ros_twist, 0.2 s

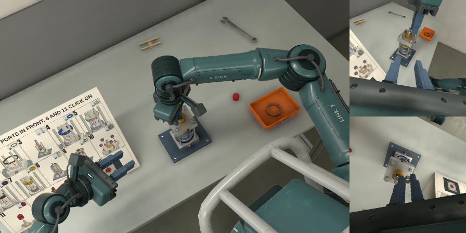R 469 8 201, 1 1 -100, -59 81 0, 12. L 418 180 228, 31 -83 -47, -94 -35 -1, 30. Base. Camera 43 138 1019, 46 -14 -88, -47 -88 -11

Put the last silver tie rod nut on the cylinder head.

right_twist: {linear: {x: -0.013, y: 0.022, z: -0.105}, angular: {x: -0.02, y: -0.01, z: 0.63}}
right_gripper: {position: 0.000}
left_twist: {linear: {x: 0.000, y: 0.000, z: 0.000}, angular: {x: 0.00, y: 0.00, z: 0.00}}
left_gripper: {position: 0.030}
cmd_vel: {linear: {x: 0.000, y: 0.000}, angular: {z: 0.00}}
